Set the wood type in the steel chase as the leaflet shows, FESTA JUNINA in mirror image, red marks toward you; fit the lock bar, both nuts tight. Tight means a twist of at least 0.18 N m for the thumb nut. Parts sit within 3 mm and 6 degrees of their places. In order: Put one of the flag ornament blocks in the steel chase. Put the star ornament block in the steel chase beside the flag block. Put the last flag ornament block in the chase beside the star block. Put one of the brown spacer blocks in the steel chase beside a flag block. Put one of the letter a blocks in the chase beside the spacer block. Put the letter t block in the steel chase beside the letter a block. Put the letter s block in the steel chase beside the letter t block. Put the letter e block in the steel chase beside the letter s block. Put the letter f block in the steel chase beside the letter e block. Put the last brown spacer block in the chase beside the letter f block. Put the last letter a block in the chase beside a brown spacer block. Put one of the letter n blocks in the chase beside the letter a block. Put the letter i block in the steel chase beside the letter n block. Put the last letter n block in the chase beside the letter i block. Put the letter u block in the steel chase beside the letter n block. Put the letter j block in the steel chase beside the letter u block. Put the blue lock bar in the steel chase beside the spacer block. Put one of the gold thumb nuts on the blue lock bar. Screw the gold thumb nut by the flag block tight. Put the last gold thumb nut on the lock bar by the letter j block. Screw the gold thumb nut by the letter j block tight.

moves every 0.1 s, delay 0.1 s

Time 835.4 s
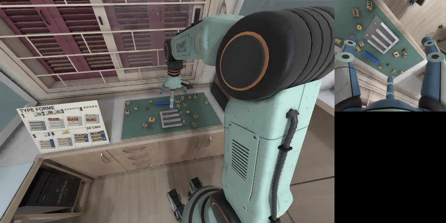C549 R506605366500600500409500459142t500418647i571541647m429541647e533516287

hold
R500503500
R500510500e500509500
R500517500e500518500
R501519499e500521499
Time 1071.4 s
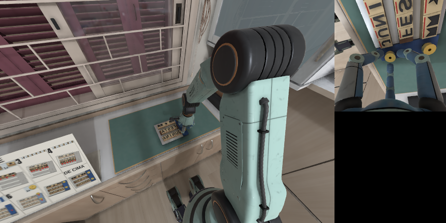C549 R527656348500600500522500598035t500475646i522513646m478513647e535522298

R500500500500442500500
R500500500500442500500
R500500500500442500500
R500500500500443500500
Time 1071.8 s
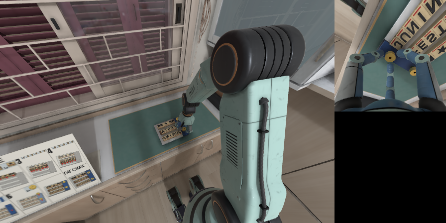C549 R527656348500600500448500586035t500475646i522513646m478513647e535522298

R500500500501443500500
R500500500501443500500
R500500500500442500500
R500500500500442500500
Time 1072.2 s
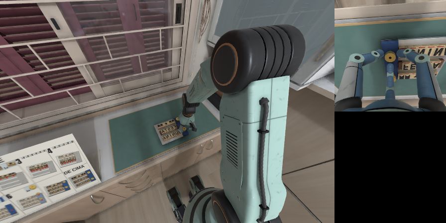C549 R527656348500600500401500515035t500475646i522513646m478513647e535522298

R500500500500443500500
R500500500500442500500
R500502500501442500500
R500503500501447500500
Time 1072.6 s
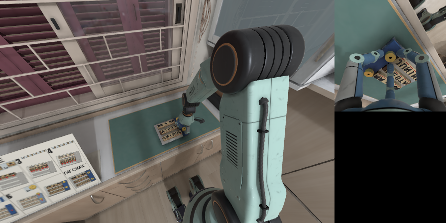C549 R527656348500600499425499434035t500475646i522513646m478513647e535522298

R500501500500467500500
R500500500500489500500
hold
hold
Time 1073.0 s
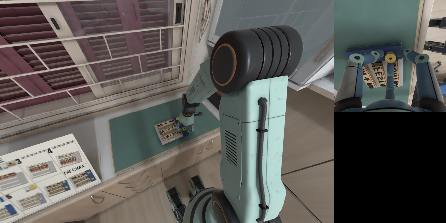C549 R527656348500600500478500402035t500475646i522513646m478513647e535523298

hold
hold
hold
R500501500
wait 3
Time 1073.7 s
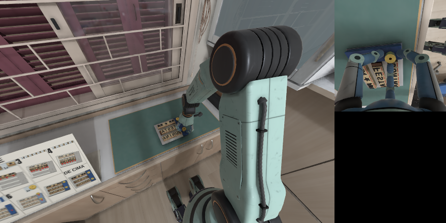C549 R527657348500600500478500403035t500475646i522513646m478513647e535523299

Rt500511500i490494500m510494500
Rt500502499i496498498m505497498
Rt500503500i497498500m504498500
Ri499500500m501499500
Rt500506499i493496498m507496498
Rt500510497i488493495m513493494
R500500500500513500500t500506498i492496497m508495496
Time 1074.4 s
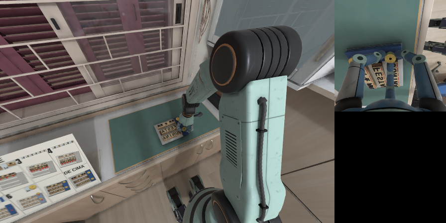C549 R527657348500600500478500403023t500480646i517510646m483510647e535523299

R500500500500535500500t500507497i491495496m509495495
R500500500500550500500t500508497i489494495m511494495
R500500500500556500500t500509496i487493494m512493494
R500500500499557500500t500511495i486493492m514492492
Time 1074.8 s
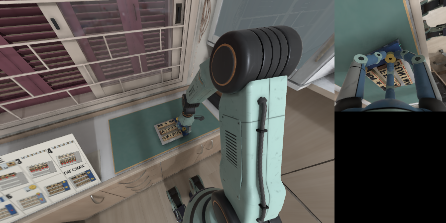C549 R527657348500600500437500422021t500481646i516509646m484509646e535523298

R500499500499556500500t500512494i484492491m515491491
R500499500500557500500i483492491m516491491
R500499500500558500500
R500499500500556500500
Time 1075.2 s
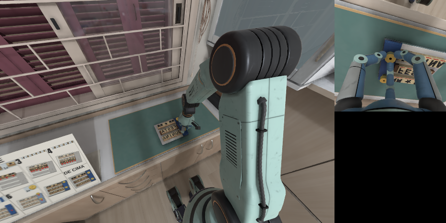C549 R527657348500600500400500498020t500482646i516509646m485509646e535523298

R500499500500556500500
R500499500500557500500
R500499500500557500500
R500499500500557500500
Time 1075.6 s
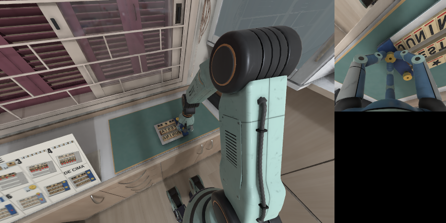C549 R527657348500600500433500574020t500482646i516509646m485509646e535523299

R500499500500556500500
R499499500500557500500
R499499501500557500500
R500499501500558500500
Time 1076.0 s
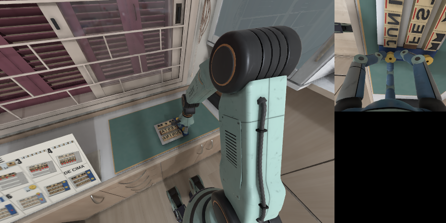C549 R527657348500600500511500599020t500482646i516509646m485509646e534523299

R500499501500557500500
R500499500500556500500t500508497i486501495m508489495
R500499500500557500500i485503494m507486494
R501499500500557500500t500510496i482504493m507483493
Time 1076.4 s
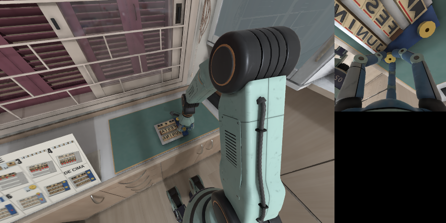C549 R527657348500600499583500556020t500482645i518503645m488514646e535523299

R501499499500558500500t500512494i480504492m508480491
R500500498500545500500t500513494m508477491
R499499497500522500500i487501495m506475491
Ri487502495
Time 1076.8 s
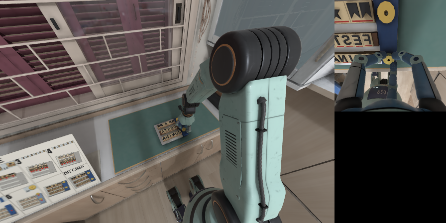C549 R527657349500600500598500481018t500482646i512505644m490516645e535523299

Rt501514493i487503495
hold
R499499498500511500500t501514493i487504495
R499499498500530500500
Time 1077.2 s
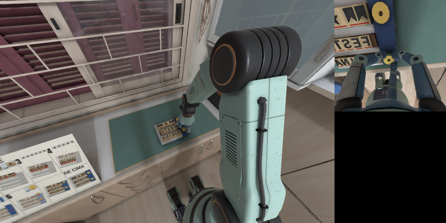C549 R527657349500600500597500475018t500482646i513505644m490516645e535523298

R499499499500532500500t501513494i486505496
R498499499499518500500
Rt501514493i497498499
R497500499500501500500t501515493i497497499m505474491
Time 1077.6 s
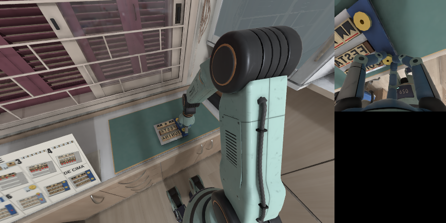C549 R527657349500600500583500445016t500482646i505510643m491516645e535523299

hold
hold
R497498500t500508497i498499499m506491496
R497496499t500500499i499500500m499500500
R497491499t500498500i502501500m498501500
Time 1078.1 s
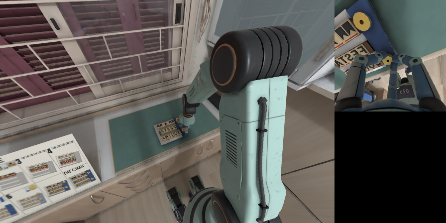C549 R527657348500600500583500444016t500482646i506510643m492516645e535523298

R498484499t500496500i503502500m495500500
R500474499t500489501i512505501m487503501
R502465500500497500500t500479501i524510503m477506501
R504452499500488500500i523508502m479504501
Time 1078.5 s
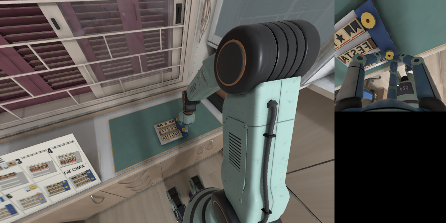C549 R527650348500600500583500444024t500478646i510512644m488518645e536519294

R506443497499479500500i517506502m485501501
R508443496499475500500
R511451495500476500500i504501500m496499500
R517470493500481500500i502500500
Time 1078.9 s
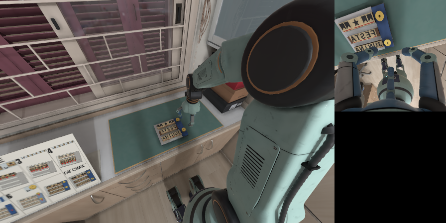C549 R529627347499600500595501468062t500460647i533520647m467521647e539512278

R521490492499488499500
R514499495i501500500
R505500498
hold
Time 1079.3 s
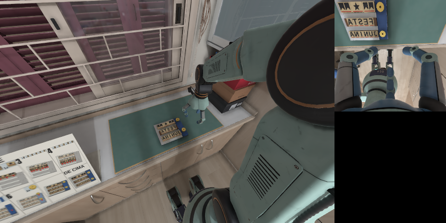C549 R536619345500600500599500487064t500460647i534520646m465520647e541509271

hold
hold
hold
hold
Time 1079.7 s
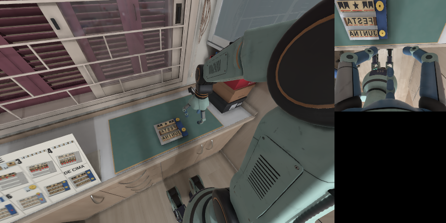C549 R536619344500600500599500486065t500460647i535520646m465520647e541509271

hold
hold
hold
hold
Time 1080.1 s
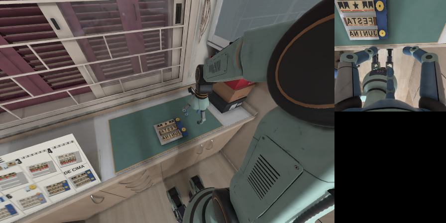C549 R536619344500600500599500486065t500460647i535520646m465520647e541509271

done
